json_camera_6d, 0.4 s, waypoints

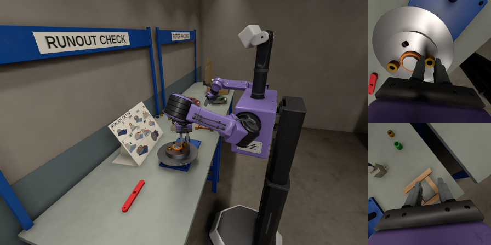R 195 -158 1494, -29 64 71, 73 -33 59, 40. L 3 114 1093, 4 90 43, 99 -8 7, 25. Base. Camera 1551, -4 -90 -43
{"right": {"position": [0.195, -0.158, 1.494], "rotation": [-0.615, -0.696, 0.370, 0.733, -0.332, 0.594], "gripper": 0.040}, "left": {"position": [0.003, 0.114, 1.093], "rotation": [-0.096, -0.428, 0.898, 0.995, -0.078, 0.069], "gripper": 0.025}, "base": [0.000, 0.000, 0.000]}

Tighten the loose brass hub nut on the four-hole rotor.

{"right": {"position": [0.195, -0.158, 1.493], "rotation": [-0.615, -0.696, 0.370, 0.733, -0.333, 0.593], "gripper": 0.041}, "left": {"position": [0.002, 0.115, 1.092], "rotation": [0.776, -0.303, 0.553, 0.629, 0.315, -0.711], "gripper": 0.015}, "base": [0.000, 0.000, 0.000]}
